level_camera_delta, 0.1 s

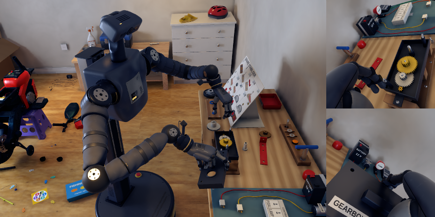R 153 801 759, 32 94 -12, 90 -34 -26, 88, tips 16 -2 124, 24 101 125, 6 100 126, -10 43 56, -22 41 51. L 251 817 1142, -9 99 -10, -67 1 75, 46, tips 15 -16 125, 24 -77 126, 6 -77 125, -10 -41 65, -21 -39 58. Base. Camera 990, -3 56 83, 100 6 0

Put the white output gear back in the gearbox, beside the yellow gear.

R500499500500500500485t503552493i498474503m499473498r500500500l500500500 L496514551496501506501t500500500i500500500m500500500r500500501l501500501 B500500500
